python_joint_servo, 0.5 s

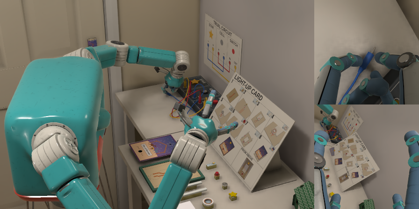R joints 36 46 8 118 106 -66 78, 438 -194 432, 32 94 -11, 94 -33 -12, 126, tips 0 -73 123, 72 0 123, 0 72 123, -72 0 123. L joints 28 71 -34 63 53 -87 -66, 370 720 29, -22 42 -88, -41 78 48, 0, tips 0 25 123, 17 0 124, 0 17 79, -17 0 124. Torso joints 458. Base. Camera 290 -1390 1159, 1 87 -50, 100 -2 -2
right.servo_j([0.633, 0.809, 0.134, 2.059, 1.844, -1.145, 1.356])
right.gripper.move(0.126)
right.move_thumb(0.000, -0.073, 0.123)
right.move_index(0.072, 0.000, 0.123)
right.move_middle(0.000, 0.072, 0.123)
right.move_ring(-0.072, 0.000, 0.123)
left.servo_j([0.488, 1.240, -0.602, 1.098, 0.924, -1.516, -1.157])
left.gripper.move(0.000)
left.move_thumb(0.000, 0.025, 0.123)
left.move_index(0.017, 0.000, 0.124)
left.move_middle(0.000, 0.017, 0.079)
left.move_ring(-0.017, 0.000, 0.124)
torso.move(0.458)
base.move(0.000, 0.000, 0.000)

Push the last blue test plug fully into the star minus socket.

left.servo_j([0.471, 1.232, -0.603, 1.097, 0.920, -1.496, -1.147])
left.move_index(0.018, 0.000, 0.124)
left.move_middle(0.000, 0.017, 0.080)
